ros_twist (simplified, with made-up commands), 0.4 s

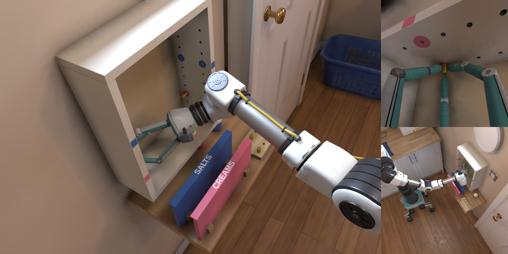R 793 -135 195, 53 79 -30, 74 -26 62, 16, tips 0 -12 200, 12 6 200, -16 9 200. Base. Camera 326 82 759, 49 -49 -72, -77 -62 -10

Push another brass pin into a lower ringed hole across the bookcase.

twist: {linear: {x: -0.001, y: -0.001, z: -0.001}, angular: {x: 0.00, y: 0.00, z: 0.00}}
gripper: {position: 0.023}
thumb: {thumb_x: 0.000, thumb_y: -0.011, thumb_z: 0.001}
index: {index_x: 0.009, index_y: 0.009, index_z: 0.002}
middle: {middle_x: -0.007, middle_y: 0.005, middle_z: 0.000}
cmd_vel: {linear: {x: 0.000, y: 0.000}, angular: {z: 0.000}}
